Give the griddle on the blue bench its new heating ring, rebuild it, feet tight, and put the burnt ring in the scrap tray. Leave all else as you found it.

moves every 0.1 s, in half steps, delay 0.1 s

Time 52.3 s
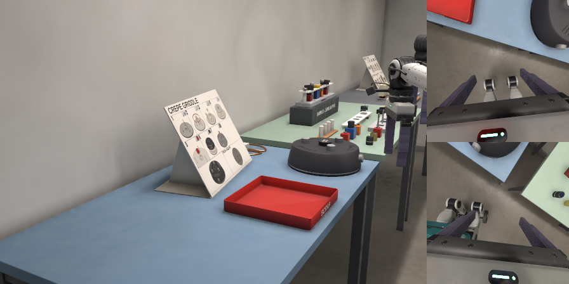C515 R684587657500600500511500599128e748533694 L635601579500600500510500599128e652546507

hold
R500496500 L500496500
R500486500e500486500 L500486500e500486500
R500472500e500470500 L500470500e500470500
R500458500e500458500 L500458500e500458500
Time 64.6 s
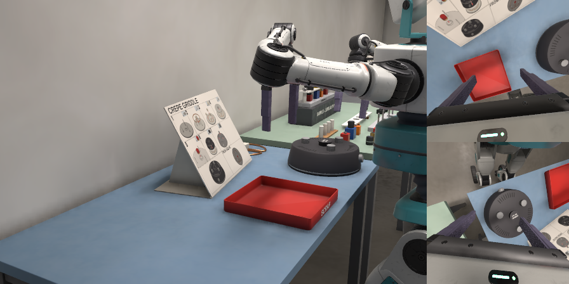C515 R624584663486595472415474455128e704543696 L549577583500600500566500575128e533525512

R482508489505546484500e462482507
R484508491505544484500e467480507
R485508493506540485500e467480503
R485504494506538487500e467480503
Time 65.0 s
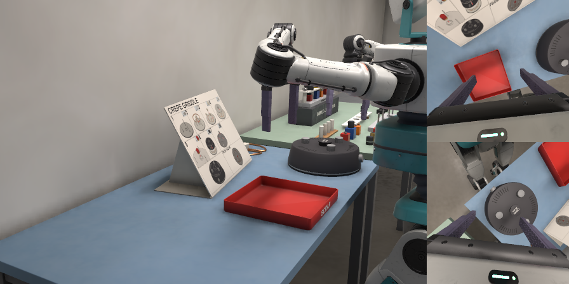C515 R620586661490597479402487486128e696539698 L549577583500600500566500575128e533525512

R490506495506538487500e471478501
R491506499509536489500e473476501
R492504501509534490500e475480500
R494504500508532493500e476480498
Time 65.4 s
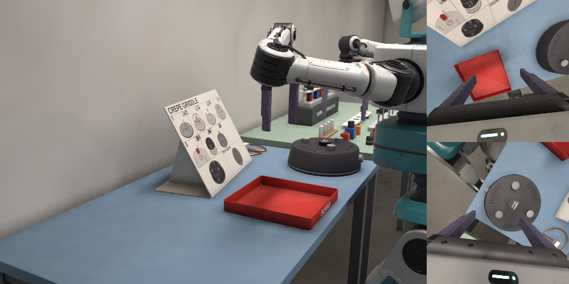C515 R618587660495599486401497514128e689534698 L549577583500600500566500575128e533525512

R494504500508528493500
R494502502509526495500e480484498
R495502504507524496500
R497502503507520496500e487484498
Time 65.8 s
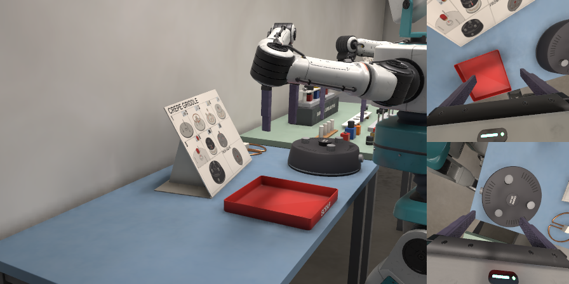C515 R616588660498600494407500536128e684530698 L549577583500600500566500575128e533525512

R499502503506516498500
R498502501506514498500
R498502501504512499500e493488498
R499500503502508499500
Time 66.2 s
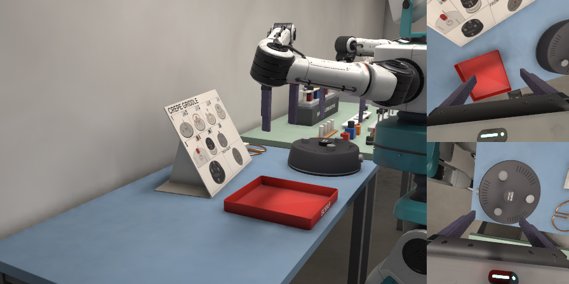C515 R616588660500600499412500548128e682528698 L549577583500600500566500575128e533525512

R501500502502504499500
hold
hold
R498524501500500500460
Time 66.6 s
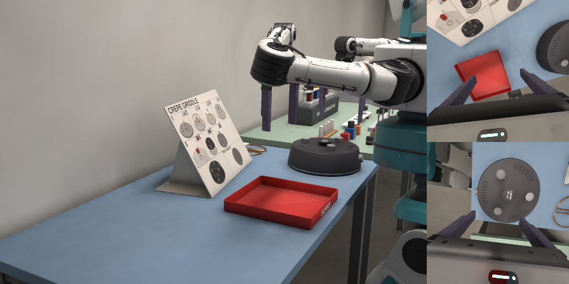C515 R616588661500600500414500552128e681526697 L549577583500600500566500575128e533525512

R498548501500500500460
R500552500500500500460
R500540500
R499522498
